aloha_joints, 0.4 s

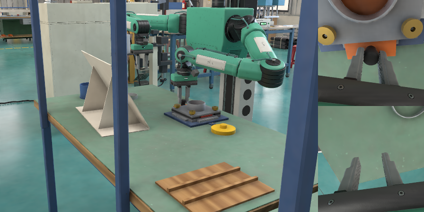R joints 93 43 -93 126 -89 87 0, 442 -141 922, 0 1 -100, 99 -12 0, 35. L joints 51 57 -59 125 72 -98 -45, 455 265 834, 0 -1 -100, 97 -26 1, 23. Torso joints 570. Base. Camera 1370 1545 1262, -50 -82 -28, -85 52 1
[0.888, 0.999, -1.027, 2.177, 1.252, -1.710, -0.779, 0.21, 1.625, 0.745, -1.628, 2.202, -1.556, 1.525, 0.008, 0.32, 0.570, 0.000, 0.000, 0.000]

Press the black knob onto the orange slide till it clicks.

[0.881, 1.001, -1.032, 2.171, 1.248, -1.701, -0.786, 0.00, 1.627, 0.743, -1.627, 2.197, -1.552, 1.527, 0.005, 0.32, 0.568, 0.000, 0.000, 0.000]
